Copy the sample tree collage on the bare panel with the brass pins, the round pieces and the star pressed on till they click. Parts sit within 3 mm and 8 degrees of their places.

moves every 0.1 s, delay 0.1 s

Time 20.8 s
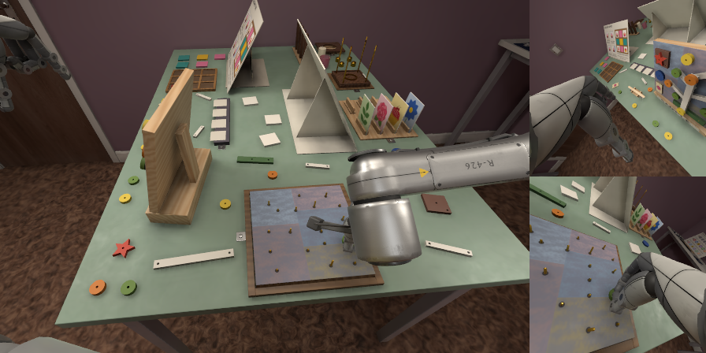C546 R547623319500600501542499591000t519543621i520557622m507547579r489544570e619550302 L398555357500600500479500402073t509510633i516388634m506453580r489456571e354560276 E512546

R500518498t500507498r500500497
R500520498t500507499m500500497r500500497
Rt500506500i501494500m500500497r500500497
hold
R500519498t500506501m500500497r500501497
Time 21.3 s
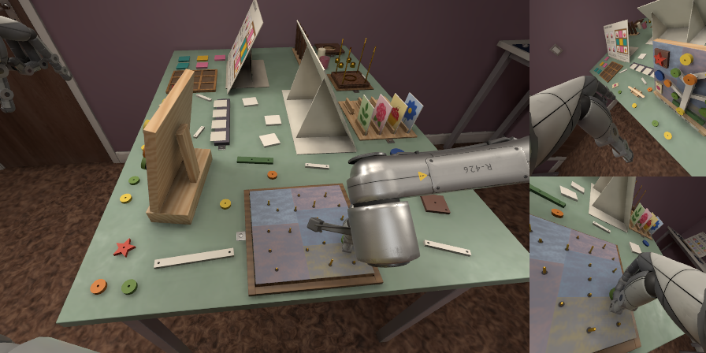C546 R547624320499600502542499591000t519544619i520557620m507547574r489544566e620551302 L398556357500600500479500402073t509510633i516388634m506453580r489456571e354560277 E512546

hold
Rt500506501m500500497r500501497
hold
R500519498t500506501m500500497r500501497
hold
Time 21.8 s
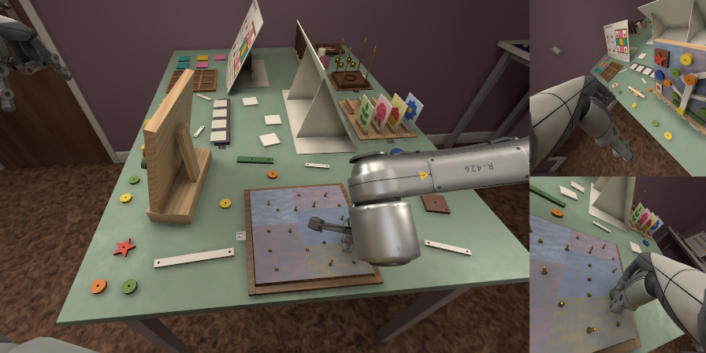C546 R547624320499600502542499591000t519544619i520557620m507547570r489545562e620550302 L398556357500600500479500402073t509510633i516388634m506453580r489456571e354560277 E512546

L503499501
Rt500506501m500501499r500501500 L506498503500501501500
L510497505500502502500e502494507
L512496506500503502500e503496510
L514496507500504502500e503494510
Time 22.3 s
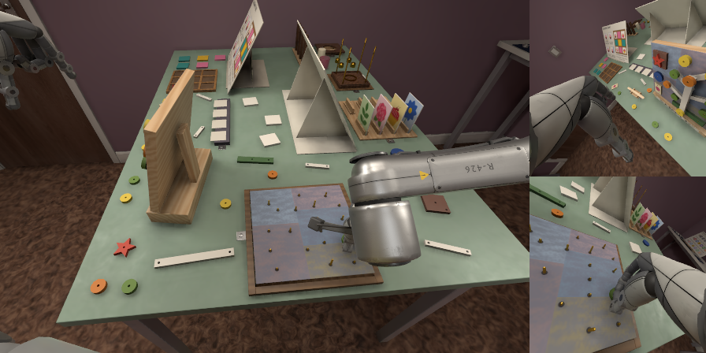C546 R547623320499600502542499591000t519544619i520557620m507548568r489547561e620550302 L402554359498600500476499403073t509510633i516388634m506453580r489456571e354558279 E512546

L517495507501504503500e503491510
L519494508501504503500e503486511
L520493508501504504500e505485512
L520492508501505504500e506483513
L520493508501505505500e505483511
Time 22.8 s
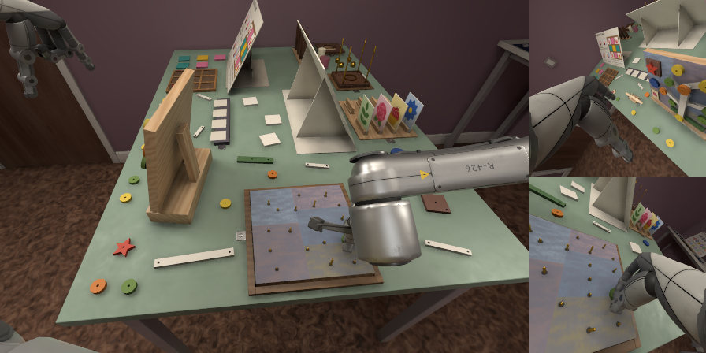C546 R547623320499600502542499591000t519544619i520557620m507548568r489547561e620550302 L410551363491600501469499405073t509510633i516388634m506453580r489456571e357550285 E512546

L519491508501504505500e506479511
L518490507501504505500e507478511
L516490506501504506500e506475507
L514490505501503506500e505475504
L511488504502502506500e504474500
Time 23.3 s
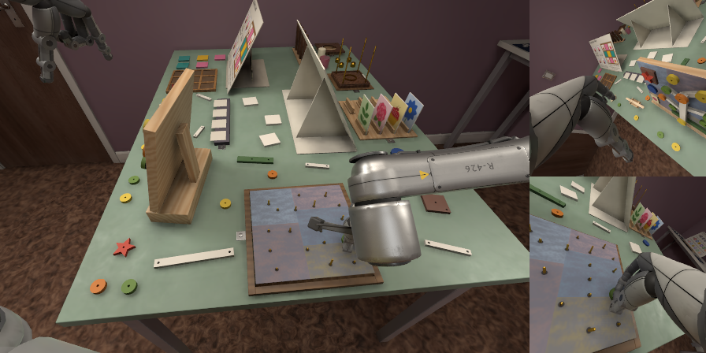C546 R547623320499600502542499591000t519544619i520557620m507548568r489547561e620550302 L417547366481598503463496407073t509510633i516388634m506453580r489456571e360538290 E512546

L507488503502501506500e504474498
L502488502502500505500e503475494
L499489501502499505500e502474490
L494489500501498504500e501475487
L491489498501497503500e500478485
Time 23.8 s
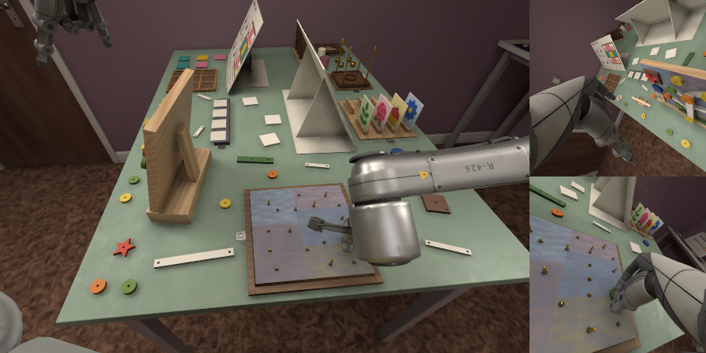C546 R547623320499600502542499591000t519544619i520557620m507548568r489547561e620550302 L417541367471596506464495407073t509510633i516388634m506453580r489456571e361525287 E512546

L488490497502496503500e499481482
L485492496502496502500e498484480
L482493495501496500500e497488479
L481496494501495499500e496492479
L480498494501495498500
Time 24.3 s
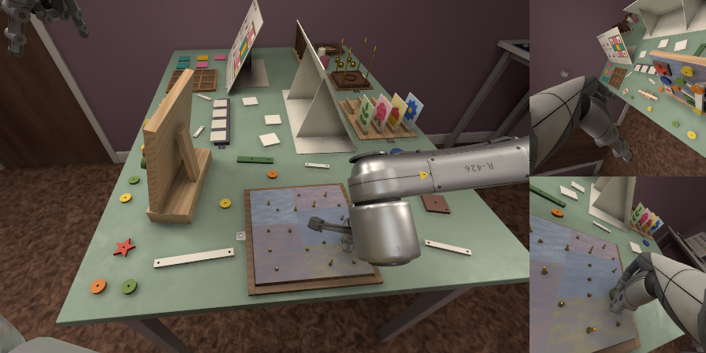C546 R547623320499600502542499591000t519544619i520557620m507548568r489547561e620550302 L409537364469595506471497404073t509510633i516388634m506453580r489456571e360517276 E512546

L480501493500495497500
L481504493500496496500
L483506493500496496500e493507483
L485508493500497495500e493512485
L486510493499497494500e492516485
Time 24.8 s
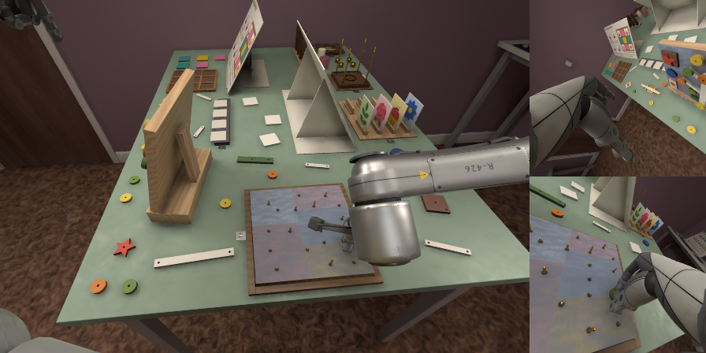C546 R547624320499600501542499591000t519544619i520557620m507548568r489547561e620550302 L398539360476597504478499402073t509510633i516388634m506453580r489456571e357519267 E512546

L487515493499497492500e493517485
L491516495499498493500e494517488
L496515496499499493500e495516491
L499514497499500494500e496515494
L500514498499500494500e496515494
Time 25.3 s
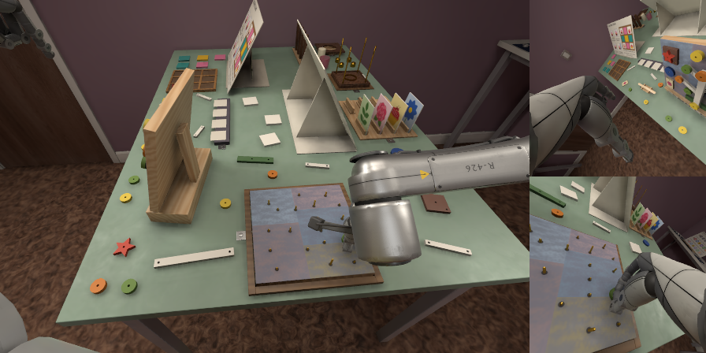C546 R547623320499600502542499591000t519544619i520557620m507548568r489547561e620550302 L395548358488599502481500402073t509510633i516388634m506453580r489456571e354527261 E512546

L502514499499500494500e497515497
L503513500499500494500e498514499
L504512500499501495500e499513501
L504510500499501496500e499511500
L505508500499501497500e499510501
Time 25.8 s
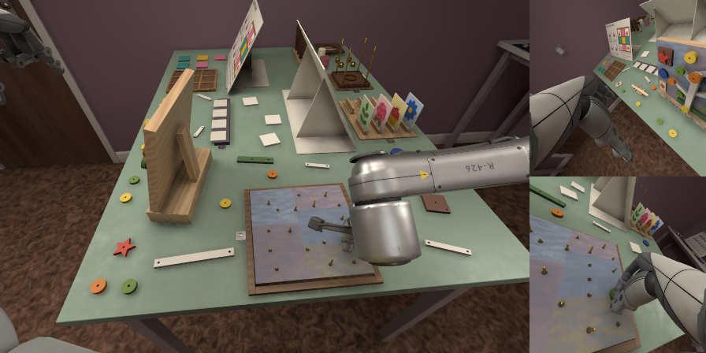C546 R547623320499600502542499591000t519544619i520557620m507548568r489547561e620550302 L397553357497600501480500402073t509510633i516388634m506453580r489456571e353534260 E512546

L504506501499501498500
L503504501500501498500
hold
L502501500
hold
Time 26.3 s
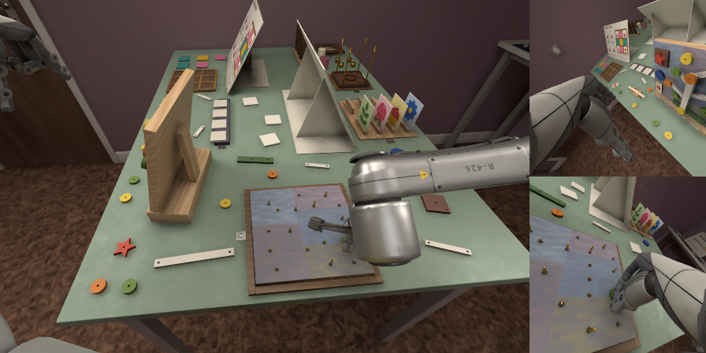C546 R547623320499600502542499591000t519544619i520557620m507548568r489547561e620550302 L398556357500600500479500402073t509510633i516388634m506453580r489456571e353536260 E512546

hold
hold
hold
hold
L502500501
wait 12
R500506498 L510505515500504500500t501496501i500506501
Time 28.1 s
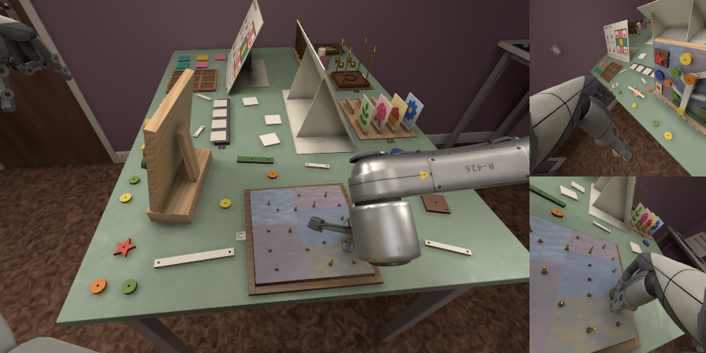C546 R547623320499600502542499591000t519544619i520557620m507548568r489547561e620550302 L398556357500600500479500402073t509510633i516388634m506453580r489456571e353536260 E512546

R500493499 L520512530499508500500t501493501i500509501
R503482502t500505499m500501499 L527516539499510500500t502490501i500511501
R507474506t500505498 L528517538501510500500t502490500i500510500
R516475518t499497500i499502500m500500502r500499502 L528519536502511500500t502491500i500510498
R525481531t497483503i497517503m500499506r500499506 L527522536502512500500t502491497i500511494e521472540
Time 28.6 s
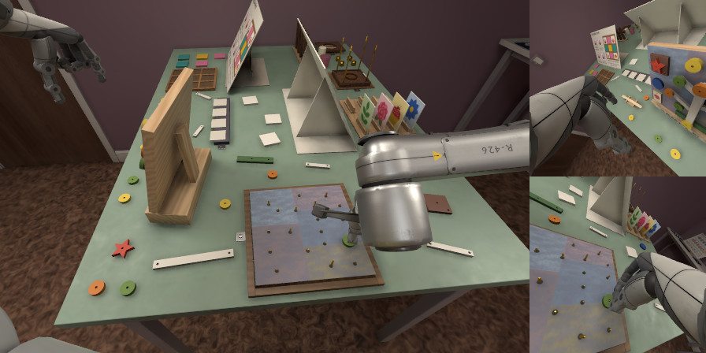C546 R551613324500600500542500591000t518543622i520558623m507548569r489546562e623542298 L411565377499600499461499408049t511495634i516406634m506453580r489456571e360517273 E512546

R531489539500501500500t495474503i496527503m500498508r500496508 L527526538501513500500t502490494i500510492e523480544
R532496542t496477502i497524502m500499509r500497508 L526532537501514499500t502490491i500510490
R532500542r500499505 L524533534501514499500t502490491i500509494
R533500541m500500504 L523536530501513499500t502490494i500504497
R533500541501501500500 L523539525501512500500i500503499
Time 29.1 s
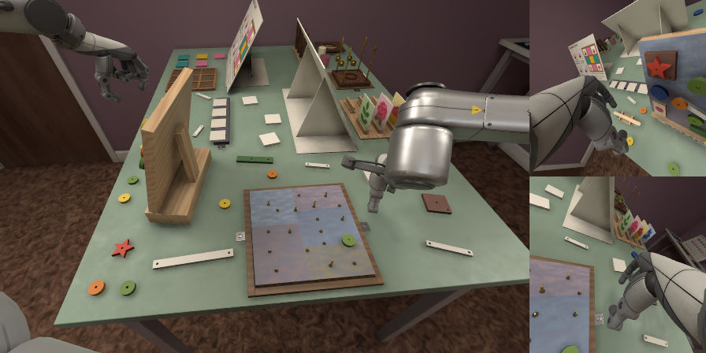C546 R567611346500600499543500590032t514518624i516585626m507547579r489543571e632538288 L423582395500600499440499420026t515479623i517420624m506453580r489456571e372510295 E512546

R533500541t500499500 L523543521501512500500t500500499i500503500
R532500541501501500500 L522545517501511500500e522513537
R532501542 L521547514501511499500t500501500e521518535
R532501542501501500500 L520548511501511499500t500497500e519523532
R532502541 L518548509501511500500
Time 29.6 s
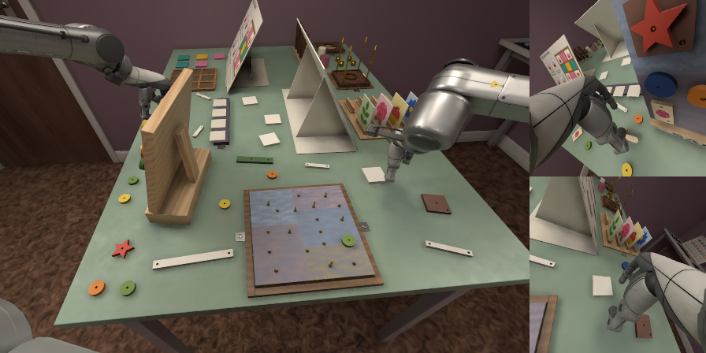C547 R582612366500600499544501590032t514517624i516585626m507547580r489543571e634540286 L433604402500600499426499432025t515479622i517422624m506453580r489456571e382518313 E512546

R532502541 L514543506501510500500t500500499
R532504541501501500500 L511536503501509500500t500499500
R531505541 L507525501501507499500t500499500
R530508540 L503516499501505500500
R526512534 L501508499500503500500
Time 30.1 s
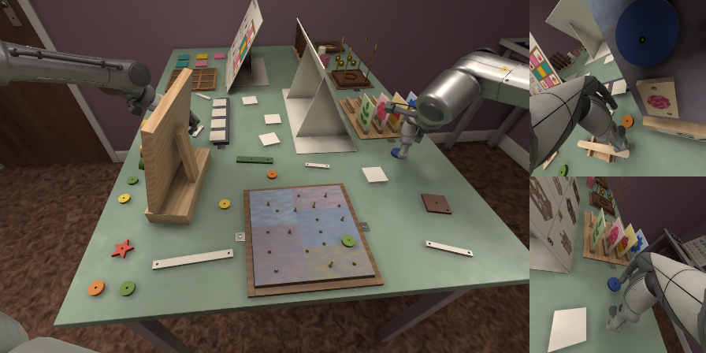C547 R598614388500600499545501589032t514517624i516585626m507547580r489544571e630544291 L437621405500600500417500444023t515477622i517422624m506453580r489456571e385530320 E512546

R520515526502501500500 L501503499500502500500
R513516516 L501500499
R506515508
R501510502501500500500
R500504500
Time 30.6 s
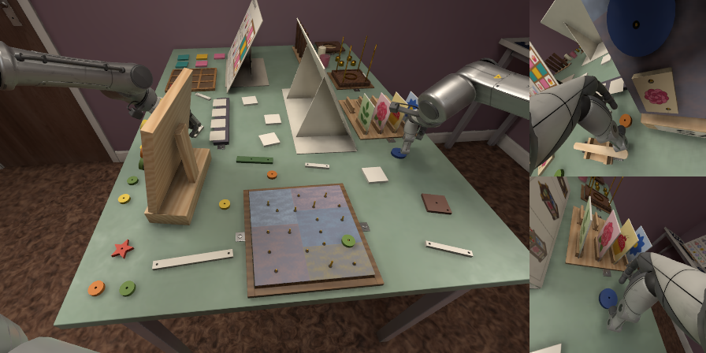C547 R604621396500600500546500589032t514517624i516585626m507547580r489544571e626550294 L438622405500600500416500446023t515477622i517422624m506453580r489456571e385531321 E512546

hold
hold
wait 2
L500499498
R499500498 L500498497
hold
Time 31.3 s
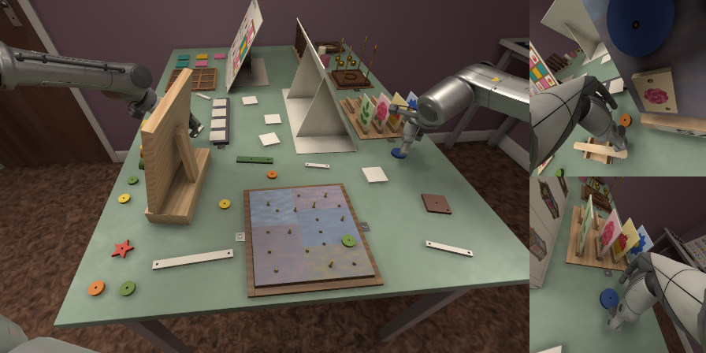C547 R604621396500600500546500589032t514517624i516585626m507547580r489544571e626550294 L437622404500600500416500445023t515477622i517422624m506453580r489456571e385531321 E512546

hold
hold
L500508499
L500517498e506509507
L500517498
L501511499
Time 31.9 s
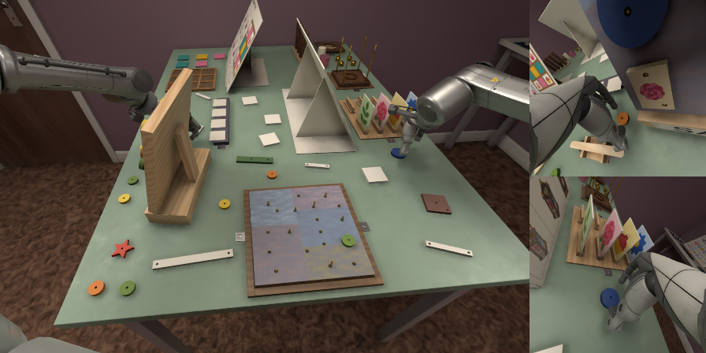C547 R604622396500600500546500589032t514517624i516585626m507547580r489544571e626550294 L437626404500600499416500445023t515477622i517422624m506453580r489456571e386533322 E512546

L501508499
L501507498
L500504498
hold
Lt500497500i500503500
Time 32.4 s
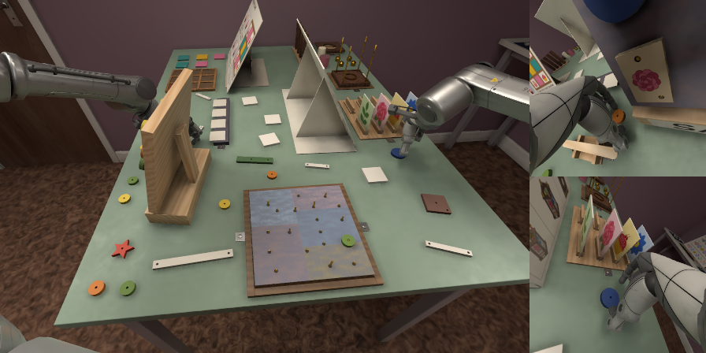C546 R604622397500600500546500589032t514517624i516585626m507547580r489544571e626550295 L437629405500600500416500445022t515477622i517423623m506453580r489456571e386535323 E512546

L500504498t501495500i501504500
hold
Lt501495500i501504501
Lt501496500i500504501
Lt501496500
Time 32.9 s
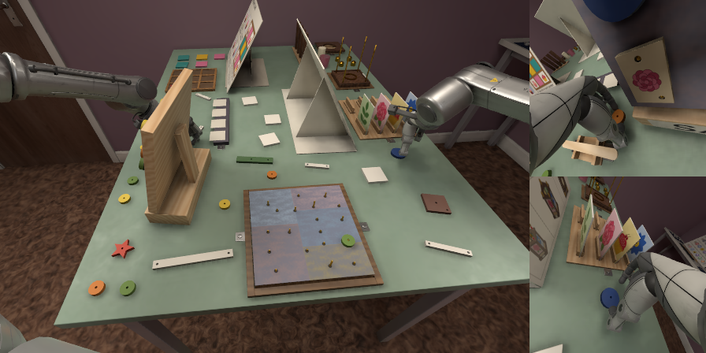C546 R604622397500600500546500589032t514517624i516585626m507547580r489544571e626550295 L438629405500600500416500445014t516471622i518427623m506453580r489456571e386535323 E512546

Lt501496500i500504501
Lt501496500
Lt500499500i500501500
Lt500497499i501504499m500500497r500500497
Lt500497499
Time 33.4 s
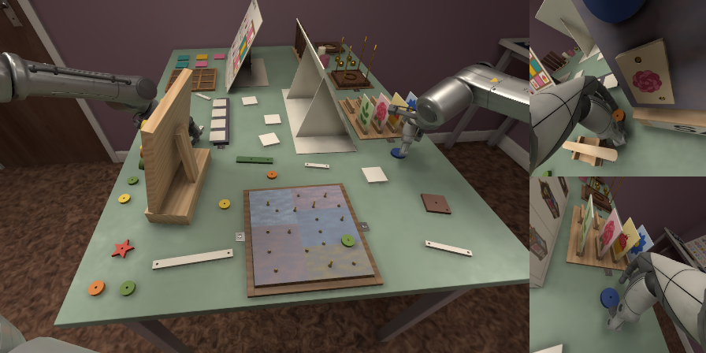C547 R604622397500600500546500589032t514517624i516585626m507547580r489544571e626550295 L438629405500600500416501445012t517468622i518427622m506453579r489456570e386535323 E512546

Lt500497499i501505499m501500496r500500497
Lm501500497r500500497
Lt500497500m500500497r500500497
Lt500497500i500504500m500500497r500500497
L499498497t500497500m500500497r500499497
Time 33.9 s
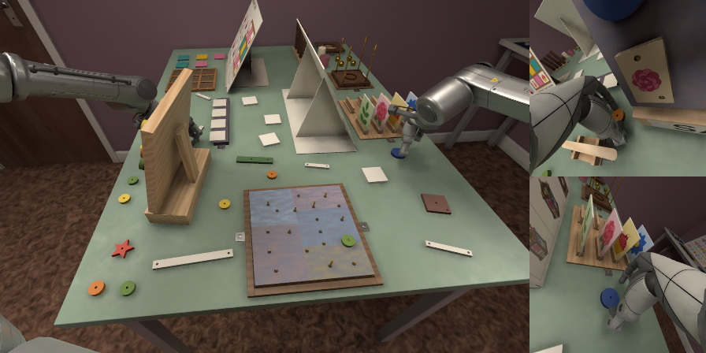C547 R604622397500600500546500589032t514517624i516585626m507547580r489544571e626550295 L438629405500600500416500445011t517468622i518428622m507453574r489456565e386535323 E512546

L499489498500501501500
L502477500500503500500i501505499m500500497r500499498
L508465502500505500500t500496499m500499498r500499498e505488501
L514457503500507500500
R501499499 L521452506500510500500
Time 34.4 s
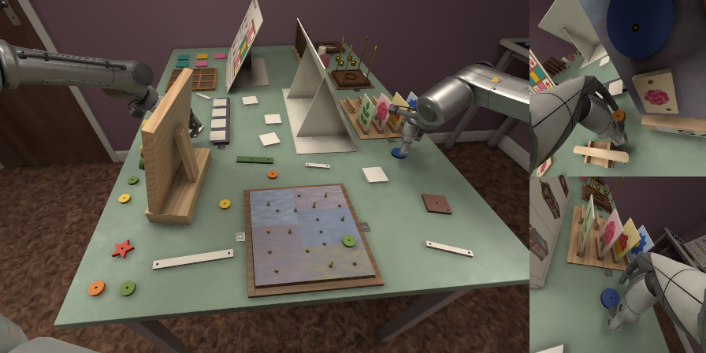C547 R604621396500600500546500589032t514517624i516585626m507547580r489544571e627550294 L440617405500600500413500451012t517468622i518428623m507453570r489454562e387529321 E512546

L526451507500513500500
L531453507500516500500
L536456505500517500500e529493519
L541460502499517500500
L545466497500516500500
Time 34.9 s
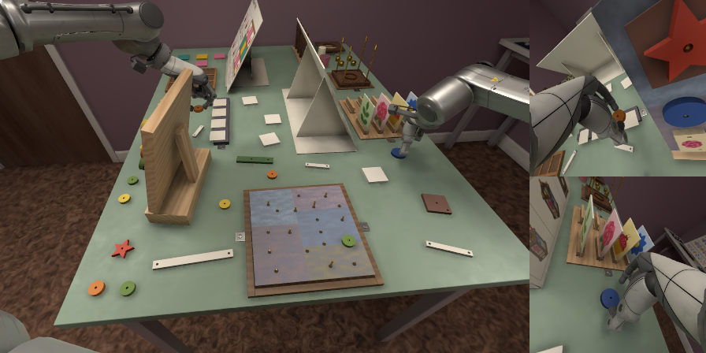C547 R604622396500600500546500589032t514517624i516585626m507547580r489544571e626550294 L459592409500600500402500480012t517468622i518428623m507452570r489454562e397525328 E512546

L549475491500515500500
L551484485500514500500e530497515
L551493479500512500500e528495513
L550499475500511500500e524497510
L549504471500509500500e521499509
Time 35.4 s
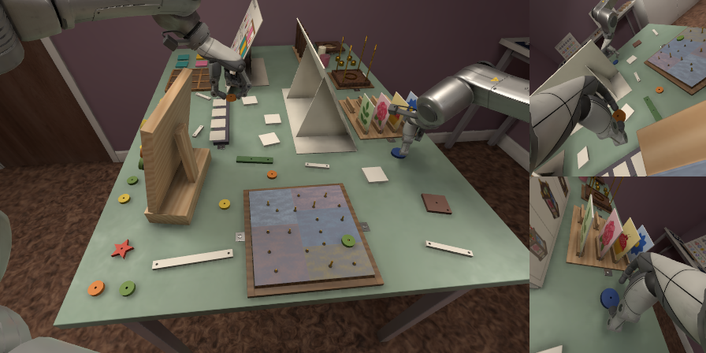C547 R604621396500600500546500589032t514517624i516585626m507547580r489544571e626550294 L486587400499600500400499503012t517468622i518428623m507452570r489454562e409522333 E512546

L547508469500508500500e519501508
L544511467500507500500e517502507
L542513466500506499500e517502507
L541514464500506499500e519501507
L540515463500506499500e520501507
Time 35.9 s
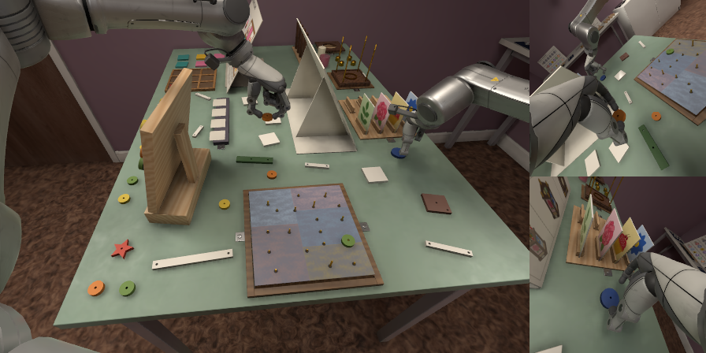C547 R604622396500600500546500589032t514517624i516585626m507547580r489544571e626550294 L506593384499600500401499514012t517468622i518428623m507452570r489454562e417521336 E512546

L539516461500506500500e521502507
L537516461500505500500e523502507
L536516461500505499500e524501506
L536515460500506499500e527501506
L536516459500506499500e530502506
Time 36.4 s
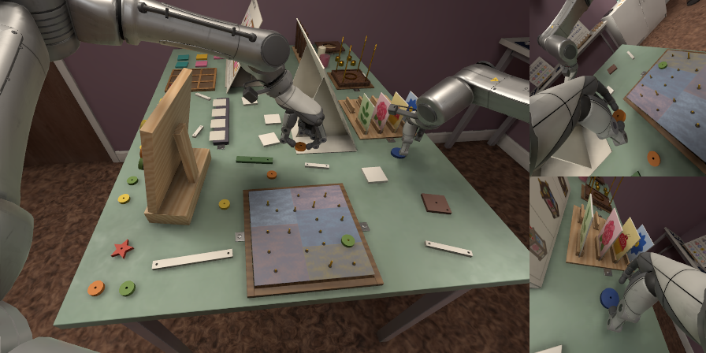C547 R604622396500600500546500589032t514517624i516585626m507547580r489544571e626550294 L526602365499600500403499524012t517468622i518428623m507452570r489454562e429519339 E512546

L535517459500506500500e531502505
L534518459500507500500e534504505
L530519463500507499500e532508505
L524520470500507499500e528512505
L516518478500506499500e521516505
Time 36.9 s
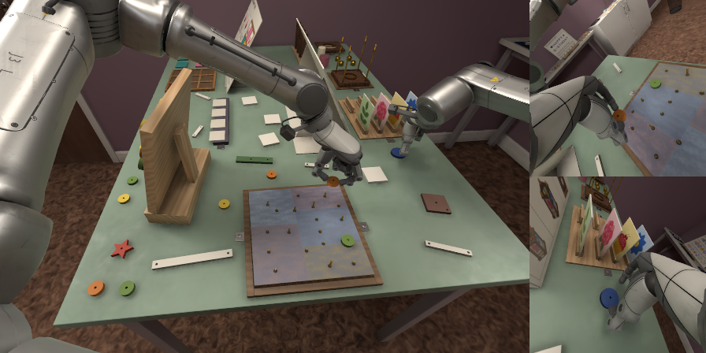C547 R604622397500600500546500589032t514517624i516585626m507547580r489544571e626550295 L543612346499600500406499535012t517468622i518428623m507452570r489454562e445520341 E512546

L508515487500505499500e512515504
L503510493500504499500
L500505498
L500501499500501500500
hold
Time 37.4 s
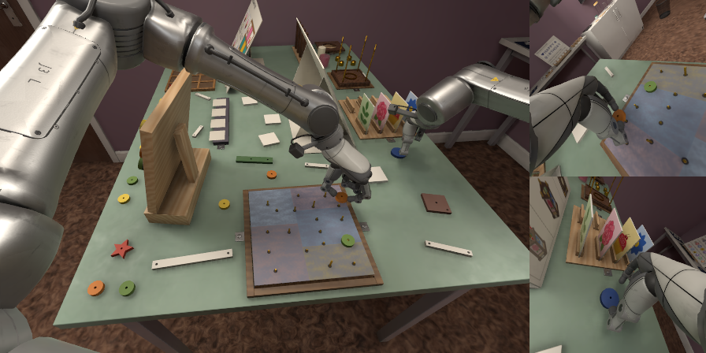C547 R604622396500600500546500589032t514517624i516585626m507547580r489544571e626550294 L546617343500600500409500541012t517468622i518428623m507452570r489454562e449524342 E512546

L499499499
hold
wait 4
L498499499
L497499499
hold
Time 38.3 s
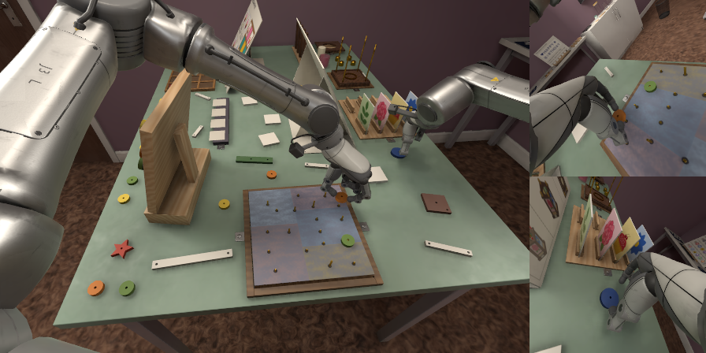C547 R604622396500600500546500589032t514517624i516585626m507547580r489544571e626550294 L546617343500600500409500541012t517468622i518428623m507452570r489454562e448524342 E512546

hold
hold
L499508499
L499515499500500499500
L499514499
L499507499
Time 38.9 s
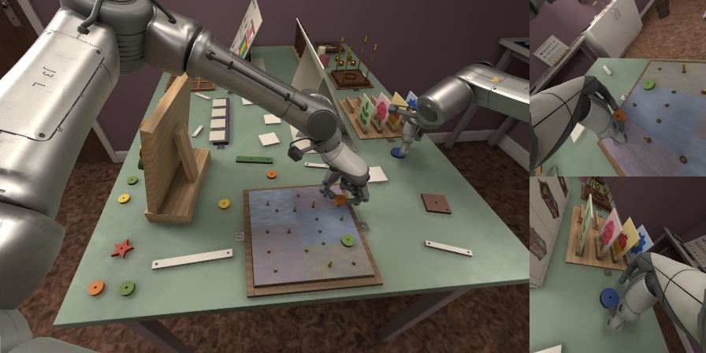C547 R604622396500600500546500589032t514517624i516585626m507547580r489544571e626550294 L545621342500600500409500541012t517468622i518428623m507452570r489454562e448527343 E512546

L500503499500500500500
L501502499
L500504500
L498505499
hold
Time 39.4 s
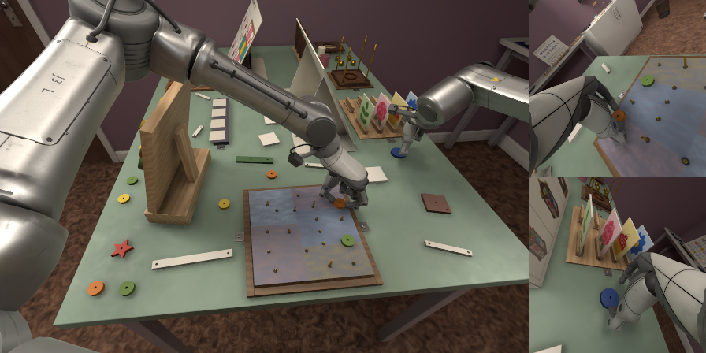C547 R604622396500600500546500589032t514517624i516585626m507547580r489544571e626550295 L546623343500600500409500541012t517468622i518428623m507452570r489454562e449529343 E512546

hold
L499500499
hold
Li500503499m500500499
Lt500499500i500501500m500500499
Lt500501500i500499500m500500501
Lm500500501
Lt500501500i500499500
Lt500501500i500499500
Lt500503500i500497500
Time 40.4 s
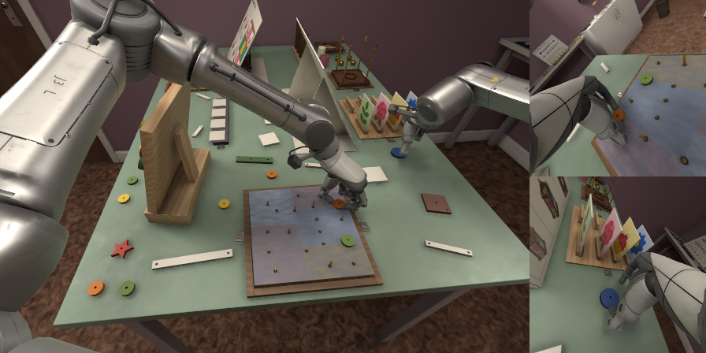C547 R604622396500600500546500589032t514517624i516585626m507547580r489544571e626550295 L546624343500600500409500541015t516470622i518427623m507452571r489454562e449529343 E512546

Lt499504500i499495500
hold
Li500496500
Li500498500
L499498499
hold
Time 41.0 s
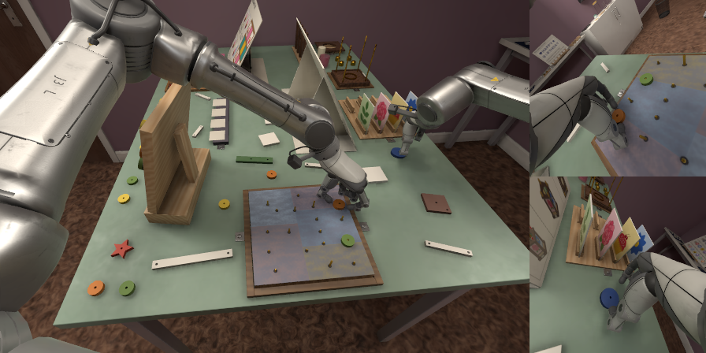C547 R604622396500600500546500589032t514517624i516585626m507547580r489544571e626550295 L546624343500600500409500541021t516474622i517421623m507452571r489454562e449529343 E512546

L499496499t500501500i500502501m500500502r500501502
L499495499m500501506r500501505
L499492499t500501500m500500506r500501506e501499500
L499491499t500498500m500500507r500501507e501496499
L499493500t501495500i500504500e501499500
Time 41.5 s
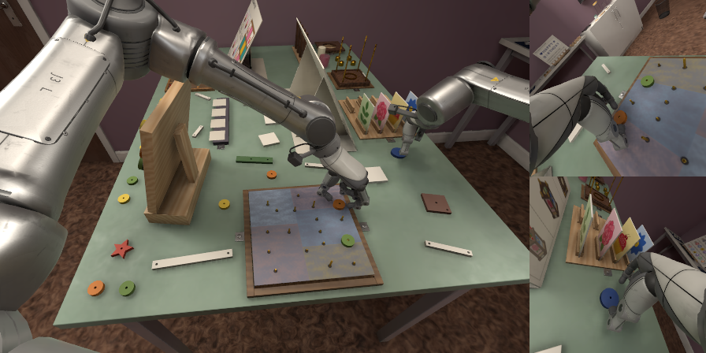C547 R604622396500600500546500589032t514517624i516585626m507547580r489544571e626550295 L546621343500600500409500541020t516474622i517423624m507453578r489456569e449526343 E512546

L499496501i500505500e500504501
Lt501495500i501505500e499505501
L499500500t501495500i501505500
L499500499i501505500
Li500503499
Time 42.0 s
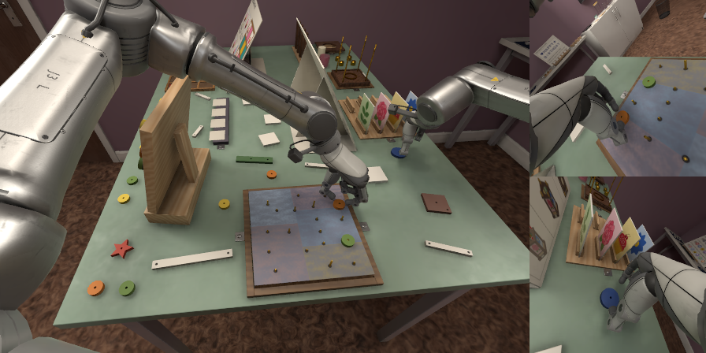C547 R604622396500600500546500589032t514517624i516585626m507547580r489544571e626550294 L546621343500600500409500541009t517467622i518431624m507453580r489456571e449526342 E512546

Li500501500
Lt500499500i500502500
R499501499 Li500501500
R498512500 Li500501500
R498522500
R498518500 Lt500501500
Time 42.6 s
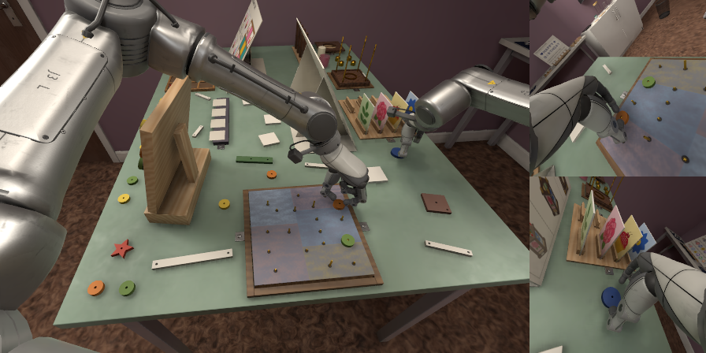C547 R604628397500600500546500589032t514517624i516585626m507547580r489544571e625553295 L546621343500600500409500541006t517465622i518433624m507453580r489456571e449526343 E512546

R498505499
R498493498
R499487499
R499483499
R499483499
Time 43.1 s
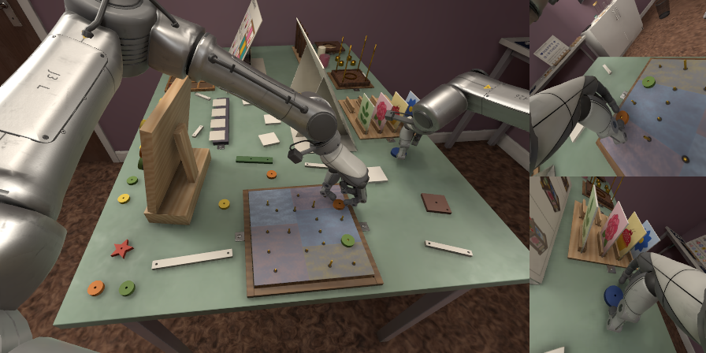C547 R604623397500600500546500589032t514517624i516585625m507547580r489544571e625552295 L546621343500600500409500541007t517466622i518433624m507453580r489456571e449526343 E512546

R499488499
hold
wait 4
R498498499
hold
R498498499
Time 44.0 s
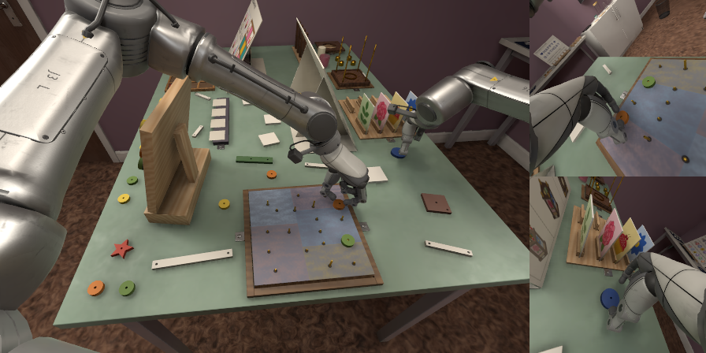C547 R604621397500600500546500589032t514517624i516585625m507547580r489544571e626550295 L546621343500600500409500541007t517466622i518433624m507453580r489456571e449526343 E512546

hold
hold
R499507499 L499500499t500499500i500502500
R500514499 Lt501496500i501505500
R500516499 L499501499
R499512499 Lt501496500i501505500
